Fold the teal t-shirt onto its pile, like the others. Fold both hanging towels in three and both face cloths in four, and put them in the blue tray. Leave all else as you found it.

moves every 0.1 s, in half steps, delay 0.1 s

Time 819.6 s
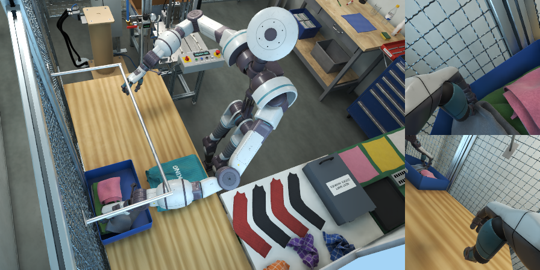C556 R450878573481596482428474436052t522522653i530594655m506595654e545810690 L444894367474596490589528536000t513459653i530445652m506437656e591828405

hold
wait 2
L500492500
L502482502500500498500
L506468504e510482484
L510462506502500498500e516482480
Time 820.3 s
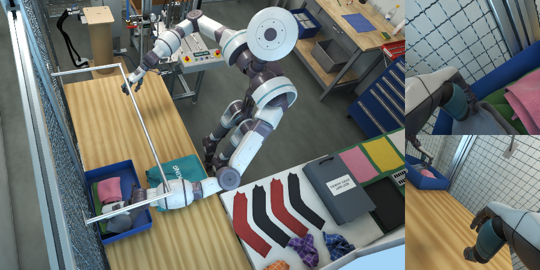C556 R450878573481597482428474436052t522522653i530594655m506595654e545810690 L444892367474596490589528536000t513459653i530445652m506437656e592828405

L514458504e522484478
L518462506
L518460506500500498500
L518460506
L520462508
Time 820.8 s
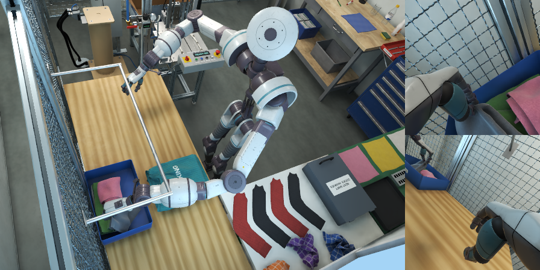C556 R450878573481596482428474436052t522522653i530594655m506595654e545810690 L448882368475596490589526536000t513459653i530445652m506437656e598824399

L524462508
L524464508
L526466508
L526464508
L526464506
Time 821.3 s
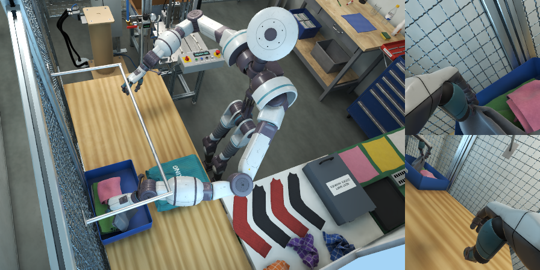C556 R450878573481596482428474436052t522522653i530594655m506595654e545810690 L454872371476596490590526536000t513459653i530445652m506437656e606822394

L524464506
L526466506
L526466506
L528466504e528480482
L526466502500500502500e528480482
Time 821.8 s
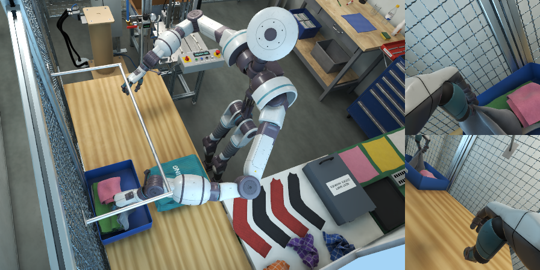C556 R450878573481596482428474436052t522522653i530594655m506595654e545810690 L461863372476596490589526536000t513459653i530445652m506437656e613819390

L526466500
L522474500
L516480498
L508490500
hold
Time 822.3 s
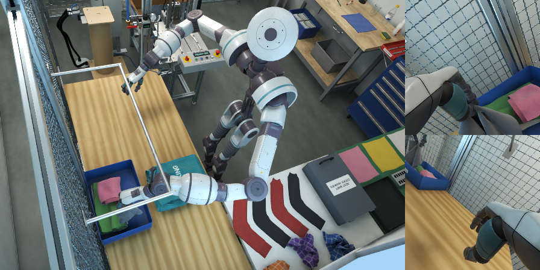C556 R450878573481596482428474436052t522522653i530594655m506595654e545810690 L467855373475596489589527536000t513459653i530445652m506437656e620815387

hold
hold
hold
hold
hold
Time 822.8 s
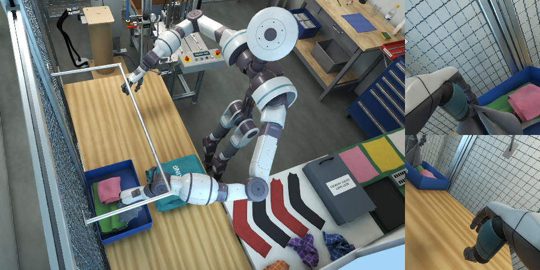C556 R450878573481597482428474436052t522522653i530594655m506595654e545810690 L468855373475596490589527536000t513459653i530445652m506437656e620814386

hold
hold
hold
hold
hold
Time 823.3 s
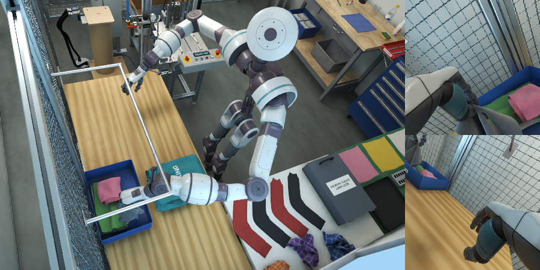C556 R450878573481597482428474436052t522522653i530594655m506595654e545810690 L468855373475596490589527536000t513459653i530445652m506437656e620814387

hold
hold
hold
hold
hold
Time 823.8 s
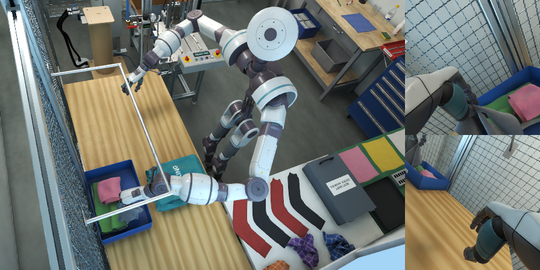C556 R450878573481597482428474436052t522522653i530594655m506595654e545810690 L468855373475596490589527536000t513459653i530445652m506437656e620814387

hold
hold
hold
hold
hold
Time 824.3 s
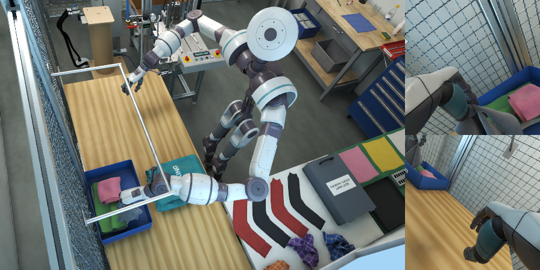C556 R450878573481596482428474436052t522522653i530594655m506595654e545810690 L468855373475596490589527536000t513459653i530445652m506437656e620814387

hold
hold
hold
hold
hold
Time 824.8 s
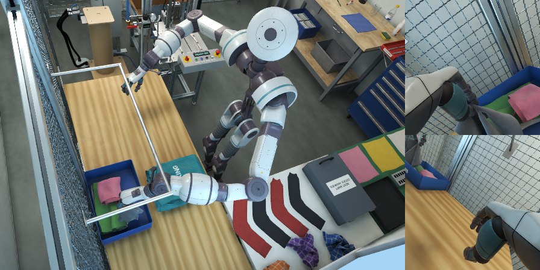C556 R450878573481596482428474436052t522522653i530594655m506595654e545810690 L468855373475596490589527536000t513459653i530445652m506437656e620814387

hold
hold
hold
hold
hold
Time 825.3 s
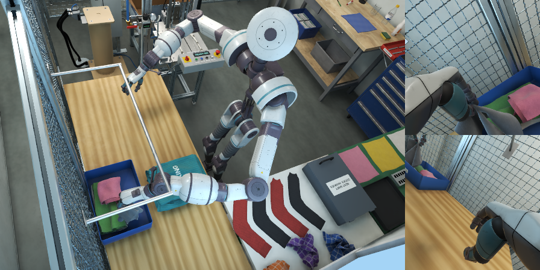C556 R450878573481596482428474436052t522522653i530594655m506595654e545810690 L468855373475596490589527536000t513459653i530445652m506437656e620814387

hold
hold
hold
hold
hold
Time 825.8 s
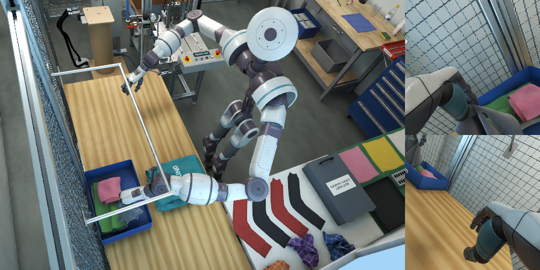C556 R450878573481597482428474436052t522522653i530594655m506595654e545810690 L468855373475596490589527536000t513459653i530445652m506437656e620814387

hold
hold
hold
hold
hold
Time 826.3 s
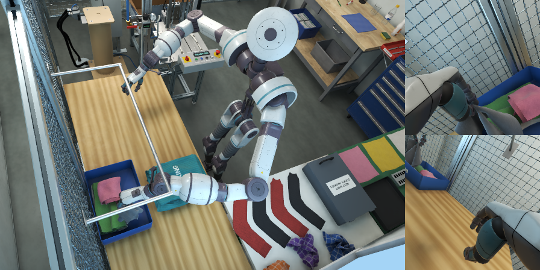C556 R450878573481597482428474436052t522522653i530594655m506595654e545810690 L468855373475596490589527536000t513459653i530445652m506437656e620814387

hold
L510484506500504504500
L522470518498510508500
L536460538496512512500
L543462559496514514500
L545468573498514514500
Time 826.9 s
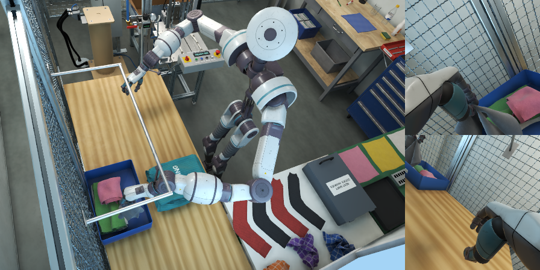C556 R450878573481596482428474436052t522522653i530594655m506595654e545809690 L471849377470595489590532531000t513459653i530445652m506437656e627813385

L543480579498516512500
L541492581500520506500
L539500580500524502500e538480490
L533500582502524498500
L531500584502522498500
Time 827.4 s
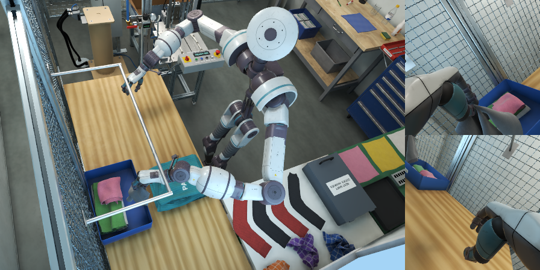C556 R450878573481596482428474436052t522522653i530594655m506595654e545810690 L482844397460591493590541515000t513459653i530445652m506436656e641811382

L531502586502522498500
L529502586502520498500
L527498586502520498500
L527500586502520496500
L527500584502520496500
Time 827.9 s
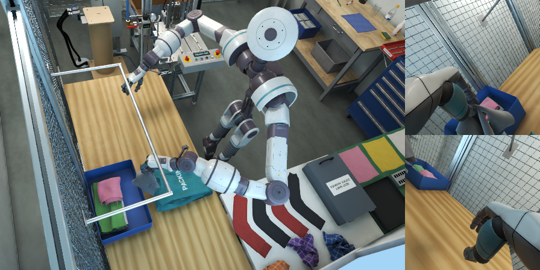C556 R450878573481596482428474436052t522522653i530594655m506595654e545810690 L490844420460592500592540498000t513459653i530444652m506436656e645810381

L527500586502520498500
L527502586500518496500
L527502586500518494500e486500500
L525504586500516494500e480502502
L525508586500514492500
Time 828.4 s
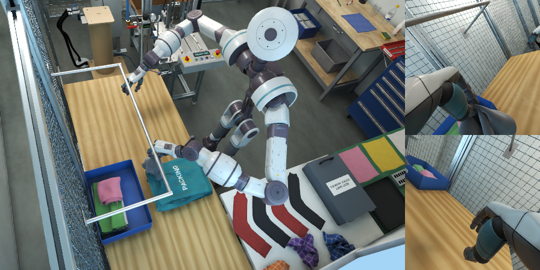C556 R450878573481597482428474436052t522522653i530594655m506595654e545810690 L498845443464593506591537483000t514459653i530444653m506437656e643811382

L527512586498514492500
L527514584498514492500
L525518586498512492500
L523520586498512492500
L523526584498514492500
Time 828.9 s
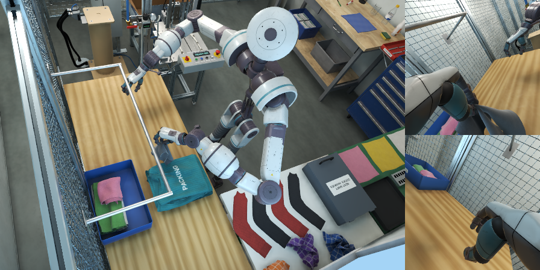C556 R450878573481597482428474436052t522522653i530594655m506595654e545810690 L505848466471595508591530471000t514459653i530444653m506437656e636815384

L523530582498516492500
L517540574496518488500e454520515
L511550564496518488500e452518517
L503566546496514488500
L500578532496508488500
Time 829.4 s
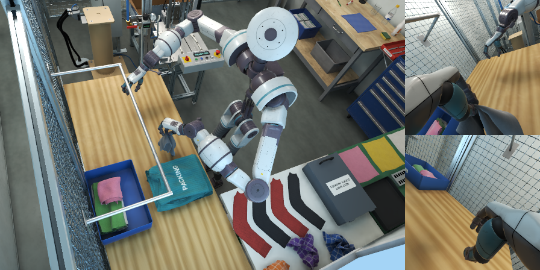C556 R450878573481597482428474436052t522522653i530594655m506595654e545810690 L511858486480598509588521458000t514459653i530444653m506437656e625822389

L498568516496504492500
L500550508498504494500
L502526502
L500508500
hold
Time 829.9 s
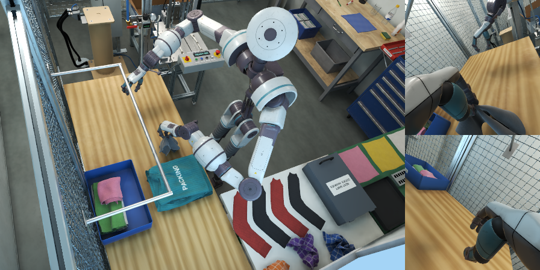C556 R450878573481597482428474436052t522522653i530594655m506595654e545810690 L511873491488599507587514453000t514459653i530444653m506437656e621828392

hold
hold
hold
hold
hold
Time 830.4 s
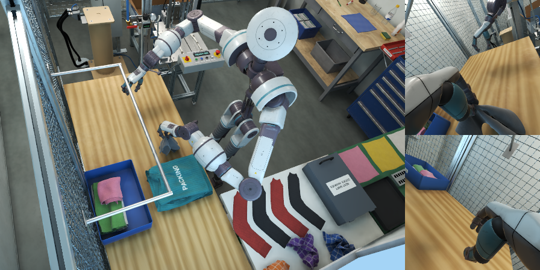C556 R450878573481597482428474436052t522522653i530594655m506595654e545810690 L511873491488599507587514453000t514459653i530444653m506437656e621828392

hold
hold
L494504504
L486508508498500498500
L476514514
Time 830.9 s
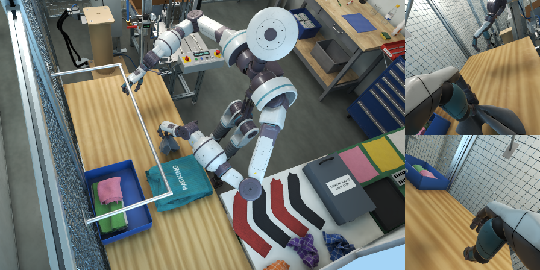C556 R450878573481596482428474436052t522522653i530594655m506595654e545810690 L510873491488599507587514453000t514459653i530444653m506437656e621829393

L470518516496500496500
L468520518
L468518520498500498500
L468518520498500496500
L468518518496500496500
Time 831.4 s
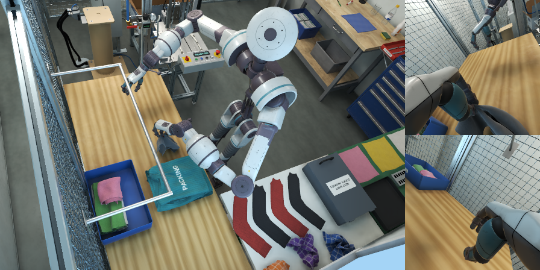C556 R450878573481597482428474436052t522522653i530594655m506595654e545810690 L503878495491599505588511453000t514459653i530444653m506437656e612832398

L468518518
L468520518498500498500e464506522
L466520518498500496500
L466518518496500496500
L468520520496500496500
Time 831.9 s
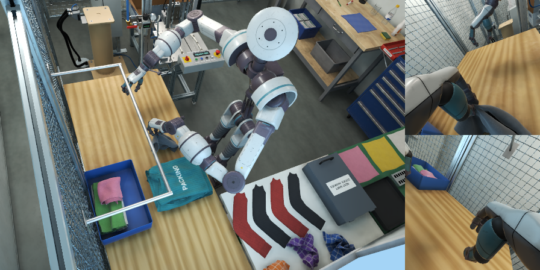C556 R450878573481597482428474436052t522522653i530594655m506595654e545810690 L494883499494600503588506453000t514459653i530444653m506437656e601834404

L468518518498500496500
L468518518498500496500
L468518518496500496500
L468520518496500496500
L468518518498500496500
